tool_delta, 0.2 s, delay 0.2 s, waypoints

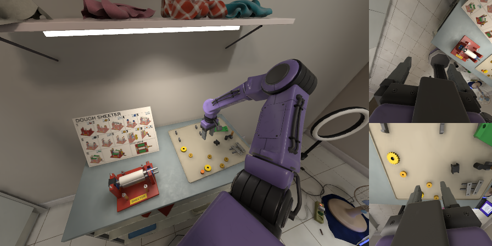R 144 570 519, 1 100 -4, 84 1 54, 49. L -559 243 83, 0 100 0, 74 0 67, 94. Base. Head -42 42. Camera 718, 0 67 74, 100 0 0

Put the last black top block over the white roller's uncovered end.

R496596550498501499500 L500500500500500500500 B500500500 E500500
